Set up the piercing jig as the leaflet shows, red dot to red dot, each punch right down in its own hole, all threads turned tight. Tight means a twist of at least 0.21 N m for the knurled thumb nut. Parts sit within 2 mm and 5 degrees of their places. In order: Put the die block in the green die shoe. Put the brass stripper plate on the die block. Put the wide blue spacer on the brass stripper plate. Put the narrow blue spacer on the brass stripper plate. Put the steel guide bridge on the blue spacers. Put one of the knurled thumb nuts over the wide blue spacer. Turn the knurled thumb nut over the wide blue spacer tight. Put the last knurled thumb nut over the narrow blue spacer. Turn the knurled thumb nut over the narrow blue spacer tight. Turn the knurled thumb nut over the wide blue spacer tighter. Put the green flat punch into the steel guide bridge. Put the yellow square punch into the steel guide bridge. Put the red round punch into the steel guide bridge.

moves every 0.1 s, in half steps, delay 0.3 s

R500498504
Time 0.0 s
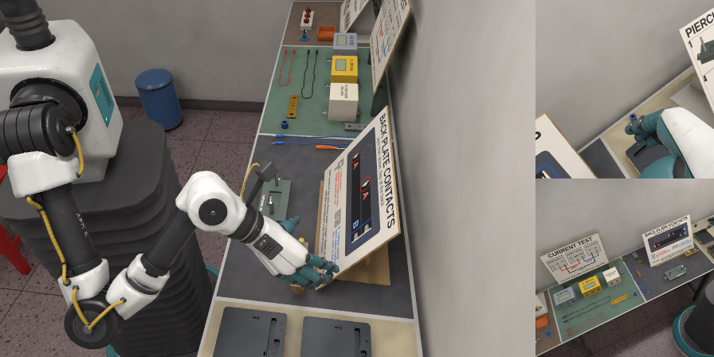C545 R510648360554567551550523417096t515488623i521606624m504606625r487607622l472604602e411661337

hold
Ri501500500r500489501l500498501
Ri502500500m501500500r500458494l502476507
Rm502500500r502437467l506446496
Rm502500500r503449447l507439468
Ri501500500r502476456l505461455
Rl501489465
Rr500500496l500501483
Rt500501500i500499500m500499500r500501495
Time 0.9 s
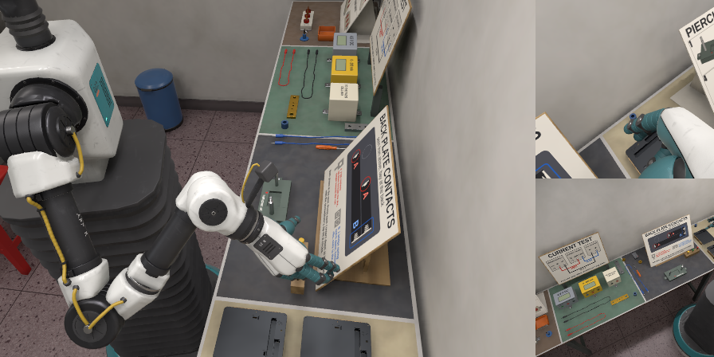C545 R510648360554567551550523417096t515488623i523606624m506606625r490540580l478541587e411661337

R490502499492504505500t500512501i500485501m500488500r500501496l501500497
R473512494481512512500i500485501
R453524488468520519500t500514501i500487500m500488500
R436534486460524526500t500512500i500489500m500488500
R426542483459528532500t500513500i500490500m500488500
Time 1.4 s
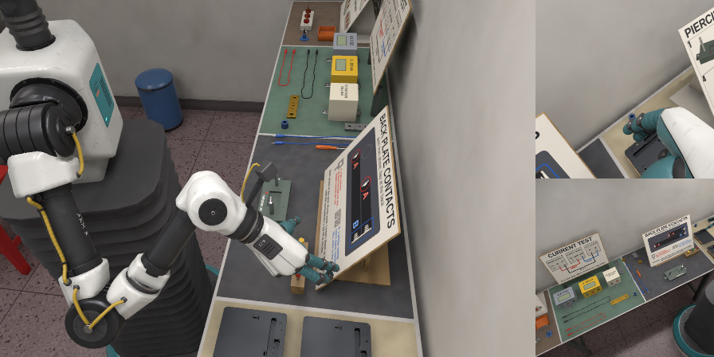C545 R508648359553570547548521415089t515494624i524596626m506600625r490540567l479539560e413665344

R420548479461528532500t500506500i500495500m500489500
R417550474463528530500t500505500i500497500m500495500
R419550471466526527500i500498500m500499500
R429544474474522522500t501512499i500493500m500496499r500500498l500500498
R446534481482518518500t500503500i500498500m500497500r500500499l500500499
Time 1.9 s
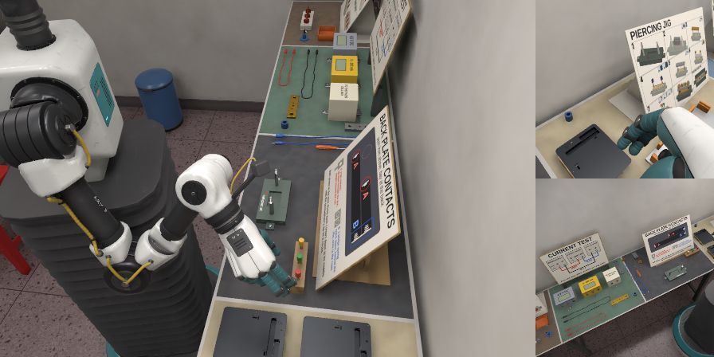C545 R490660352540591510525499403056t515511624i524582625m506582625r490540566l479539560e409675376

R467518489489510511500t500510499i500495499m500493499r500500498l500500498
Rt499495500i500503500m500501500r500500501l500500501
R498500502
hold
hold
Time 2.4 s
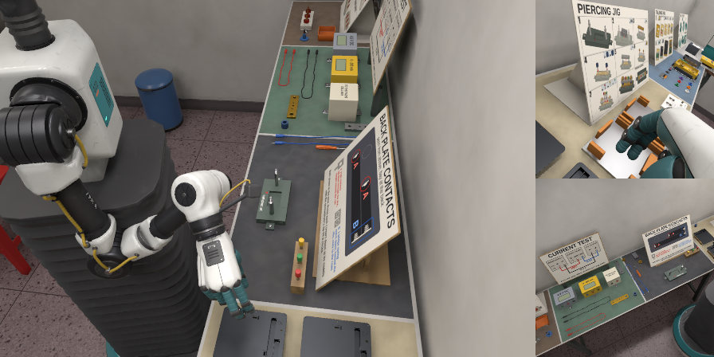C545 R476669346526596489511485402041t515520624i524576625m506576625r490540565l479539558e399677381

hold
hold
R500496504
hold
hold
hold
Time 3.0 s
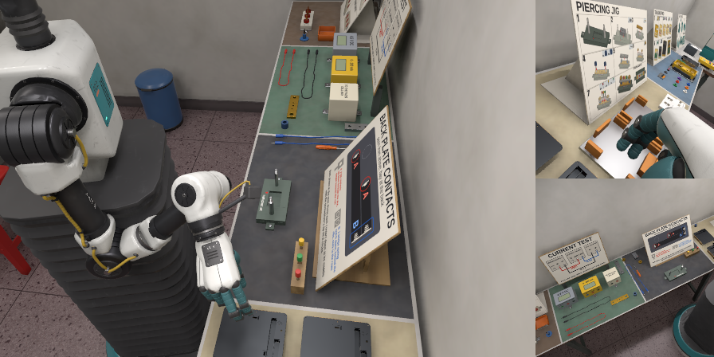C545 R476669346526596489511485402051t514514624i524580625m506579625r490540566l478539560e399677381

B501504503
B505513511
B510525522
B514537532
B518547540
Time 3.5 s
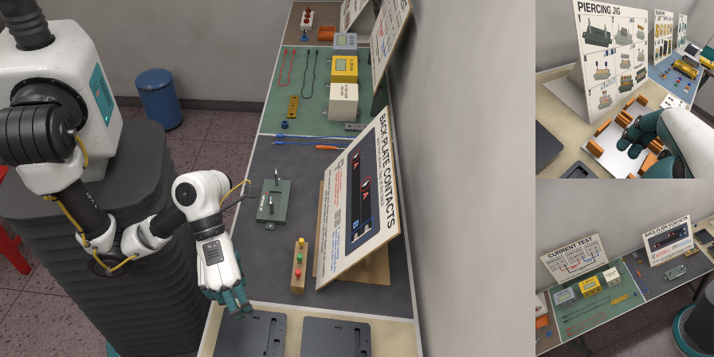C545 R477669348526596489513486402051t514514624i524580625m506579625r490540566l478539560e400677384

B520555547
B521559550
B521560551
B520556548
B518550543
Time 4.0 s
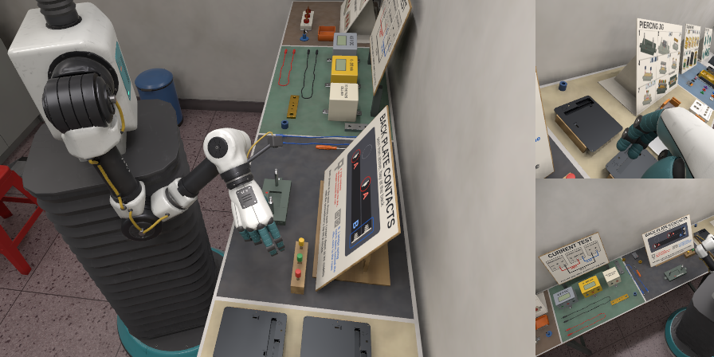C545 R494669391527596493528485405051t514514624i524580625m506580625r490540566l478539560e413677414

B516542536
B512531527
B507519517
B503509508
B506508508
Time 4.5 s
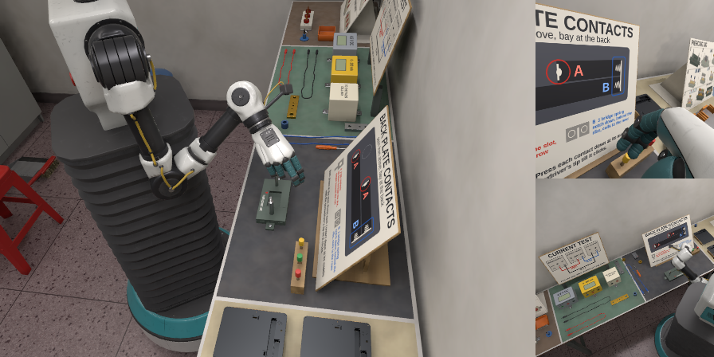C545 R504669434528596496541485410051t514514624i524580625m506580625r490540566l478539560e421677442

R499498496 B514516516
B522527528
B529537538
B535544544
B538549549
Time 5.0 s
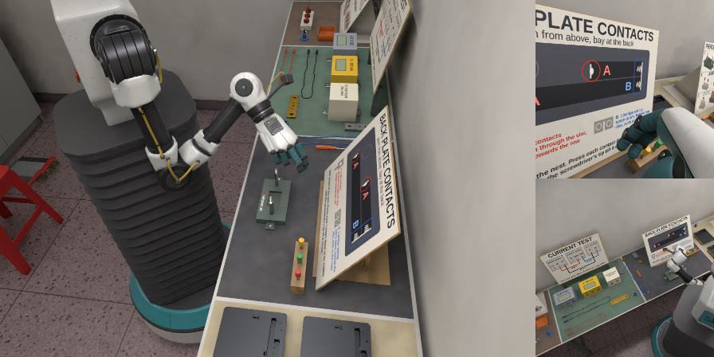C545 R510669452528596500548486413051t514514624i524580625m506580625r490540566l478539560e425677455

B538550550
B537548549
B534544546
B528537539
B522529529
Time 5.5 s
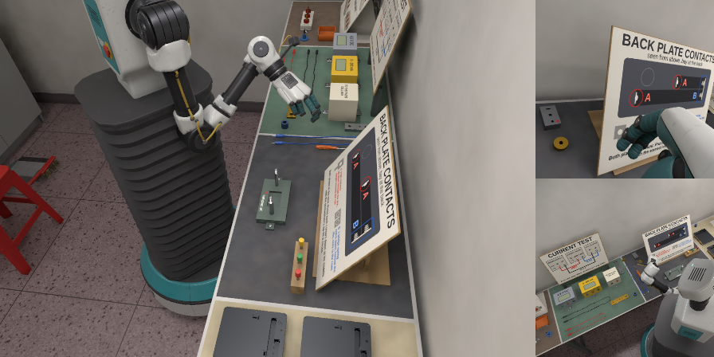C545 R519669502528596503561485422051t514514624i524580625m506580625r490540566l478539560e435677492

B515519519
hold
hold
hold
hold
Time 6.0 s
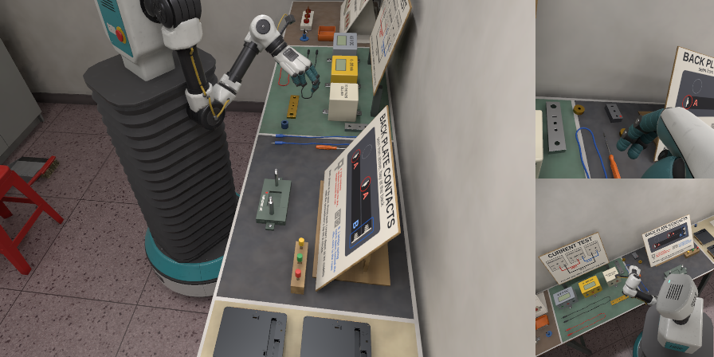C545 R520668531527596506568485429051t514514624i524580625m506580625r490540566l478539560e438677511

hold
hold
hold
hold
hold
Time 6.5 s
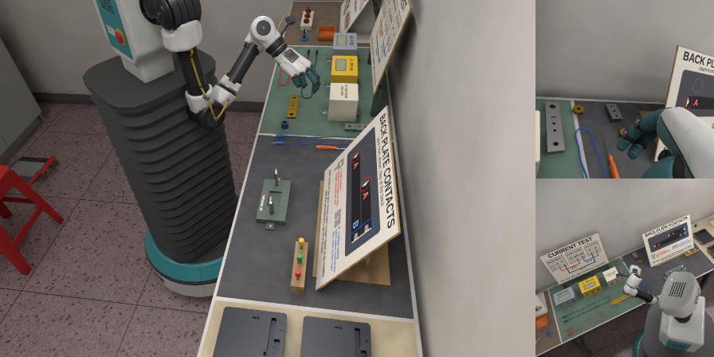C545 R521669530527596506568485428051t514514624i524580625m506580625r490540566l478539560e438677512

hold
hold
E492504
E469516
E436534
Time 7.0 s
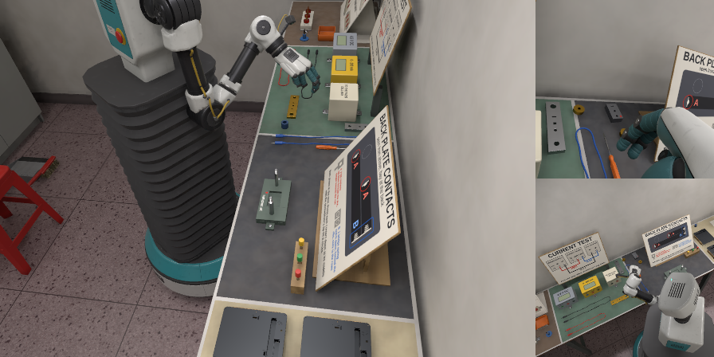C545 R521669529527596506568485428051t514514624i524580625m506580625r490540566l478539560e438677512

E404550
E384561
E380562
E395555
E428538
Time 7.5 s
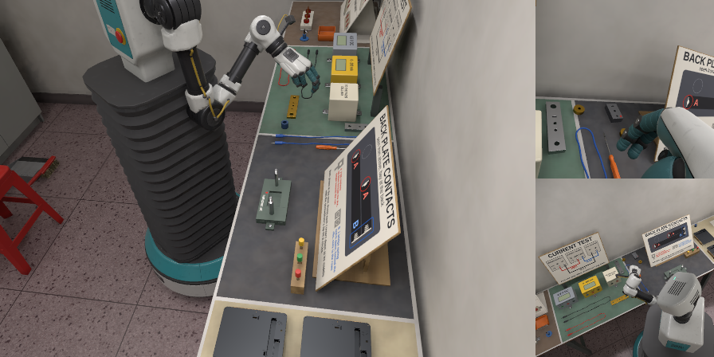C545 R521669530527596506568485428051t514514624i524580625m506580625r490540566l478539560e438677512

hold
hold
hold
hold
hold
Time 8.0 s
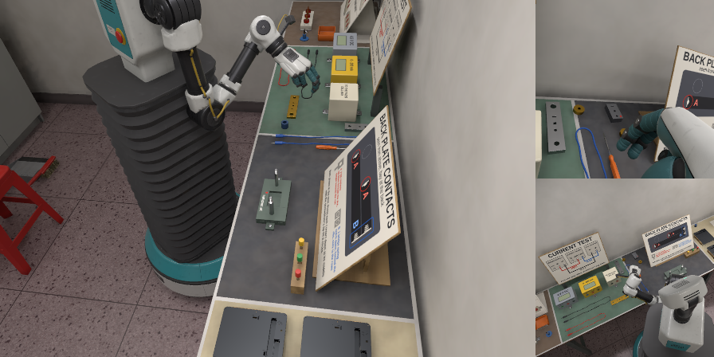C545 R521669530527596506568485428051t514514624i524580625m506580625r490540566l478539560e438677512

hold
R502500502
R523512504
R546526506500502500500
R572538503500504498500
R587544497500506498500
R593544483501510496500
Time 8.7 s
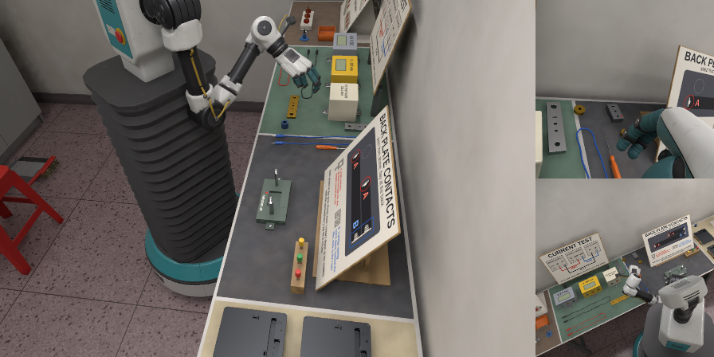C545 R524671530527596506568485428051t514514624i524580625m506580625r490540566l478539560e443676508

R592538469501516494500
R589528454501520494500
R583518441504524497500
R576508427504528501500
R573502418503530506500
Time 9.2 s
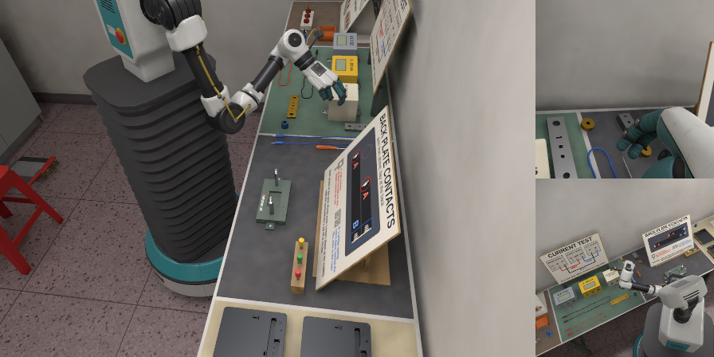C545 R550683523531595503559483421051t514514624i524580625m506580625r490540566l478539560e461671496

R565498411504534513500
R559498408505536517500
R551500408506536521500
R543508411506534523500
R532520429505526519500
